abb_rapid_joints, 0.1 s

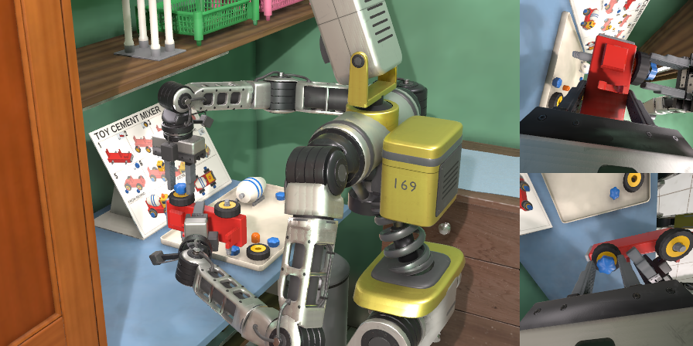R joints 88 -5 -78 68 -97 101 161, 456 82 222, 1 -1 -100, -100 0 -1, 41. L joints -10 26 -9 115 -76 42 14, 403 87 148, 50 -87 0, 0 0 100, 70. Torso joints 394. Base. Camera -505 1361 913, 47 -79 -38, -86 -50 -1
T_ROB_R: MoveAbsJ [88.0,-4.5,-78.3,67.8,-97.1,100.6,161.3], vmax, fine, tool0;
T_ROB_R: g_MoveTo 40.5;
T_ROB_L: MoveAbsJ [-9.7,26.4,-9.1,115.1,-76.1,42.3,13.8], vmax, fine, tool0;
T_ROB_L: g_MoveTo 69.7;
Set_torso [393.8];
Set_base [0.0,0.0,0.0];

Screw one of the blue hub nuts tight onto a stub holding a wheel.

T_ROB_R: MoveAbsJ [88.0,-4.5,-78.4,67.9,-97.1,100.5,159.3], vmax, fine, tool0;
T_ROB_L: MoveAbsJ [-9.7,26.4,-9.0,115.2,-76.0,42.3,13.8], vmax, fine, tool0;
T_ROB_L: g_MoveTo 59.6;
